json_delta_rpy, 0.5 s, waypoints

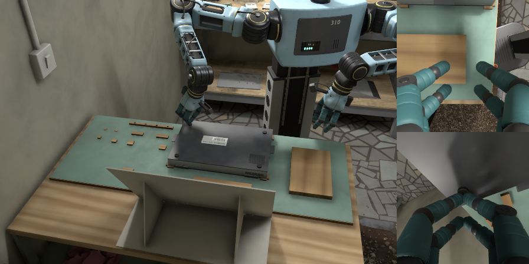R 193 -509 75, -28 -23 -93, 65 -76 0, 0, tips 18 -6 131, 19 7 131, -19 7 131, -19 -5 131. L 406 -81 151, -10 -25 -96, -94 34 1, 33, tips 18 25 131, 19 -24 131, -19 -24 131, -19 24 131. Base. Camera 1407 -590 925, -79 8 -60, 12 99 -3

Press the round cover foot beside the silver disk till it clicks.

{"right": {"position": {"x": -11.7, "y": -11.9, "z": 43.9}, "rotation": {"roll": -0.2, "pitch": 0.1, "yaw": 0.0}, "grip": 0.13, "thumb": {"thumb_x": 0.2, "thumb_y": -14.1, "thumb_z": -0.2}, "index": {"index_x": 0.0, "index_y": 12.5, "index_z": -0.1}, "middle": {"middle_x": 0.0, "middle_y": 14.0, "middle_z": 0.0}, "ring": {"ring_x": 0.0, "ring_y": -15.0, "ring_z": 0.0}}, "left": {"position": {"x": 0.1, "y": -0.1, "z": 0.4}, "thumb": {"thumb_x": 0.0, "thumb_y": 0.3, "thumb_z": 0.6}, "index": {"index_x": 0.0, "index_y": -0.1, "index_z": 0.0}, "middle": {"middle_x": 0.0, "middle_y": -0.5, "middle_z": -0.4}, "ring": {"ring_x": 0.0, "ring_y": -0.6, "ring_z": 0.0}}, "base": {"forward": 0.0, "left": -0.2, "turn_left": 0.0}}
